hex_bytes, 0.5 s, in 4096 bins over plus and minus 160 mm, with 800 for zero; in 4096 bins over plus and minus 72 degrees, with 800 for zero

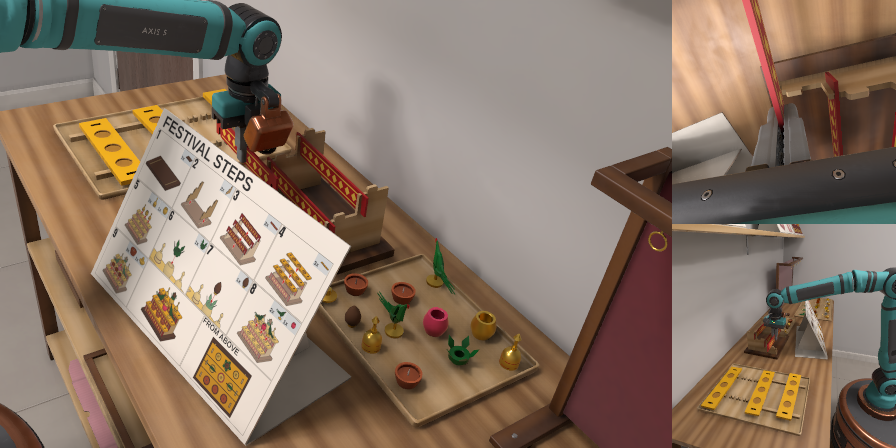R -100 658 1098, -1 100 1, 85 0 53, 3. Base. Camera 1543, 6 59 81, 100 -10 0

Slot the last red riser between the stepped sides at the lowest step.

3DF7CD99B8017FD80DFF6800800800
